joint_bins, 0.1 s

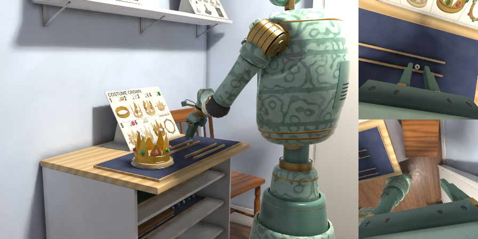R joints 49 86 -24 115 149 -140 82, 351 -448 370, 0 0 -100, 0 -100 0, 110. L joints 41 -3 -58 73 38 -97 -95, 511 -31 61, 42 -1 -91, -1 -100 0, 28. Torso joints 372. Base. Camera -399 1486 438, 53 -83 -17, -84 -54 0

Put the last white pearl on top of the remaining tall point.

128 128 128 128 128 128 128 255 129 127 126 122 126 135 126 66 128 128 128 128
